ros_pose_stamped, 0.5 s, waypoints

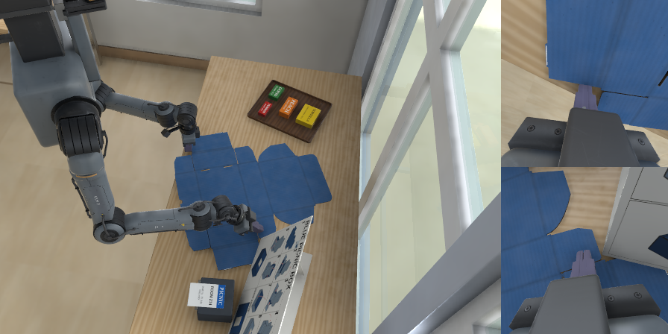R 521 -411 801, 61 -16 -78, -24 -97 0, 0. L 373 24 793, -5 1 -100, -11 -99 0, 0. Base. Camera 171 -1126 2324, 22 53 -82, 94 -33 4
right_pose: {position: {x: 0.5210, y: -0.4111, z: 0.8006}, orientation: {x: 0.936, y: -0.116, z: 0.329, w: 0.043}}
right_gripper: {position: 0.0000}
left_pose: {position: {x: 0.3732, y: 0.0239, z: 0.7927}, orientation: {x: -0.998, y: 0.057, z: 0.025, w: 0.003}}
left_gripper: {position: 0.0000}
base: {forward: 0.0000, left: 0.0000, turn_left: 0.000}

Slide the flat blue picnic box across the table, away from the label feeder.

right_pose: {position: {x: 0.5099, y: -0.4041, z: 0.7836}, orientation: {x: 0.944, y: -0.114, z: 0.306, w: 0.039}}
right_gripper: {position: 0.0050}
left_pose: {position: {x: 0.3784, y: 0.0263, z: 0.7927}, orientation: {x: -0.998, y: 0.056, z: 0.018, w: 0.002}}
left_gripper: {position: 0.0004}
